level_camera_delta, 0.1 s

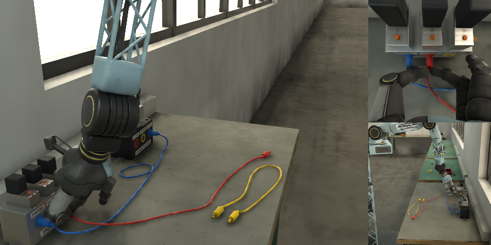R -248 467 732, -42 88 23, 41 -4 91, 1, tips 0 -13 158, 30 94 176, 0 11 162, -30 95 176. Camera 514, 0 34 94, 100 0 0

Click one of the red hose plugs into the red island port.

R499500501500500500501t500497500i500515492m500501498r500515492
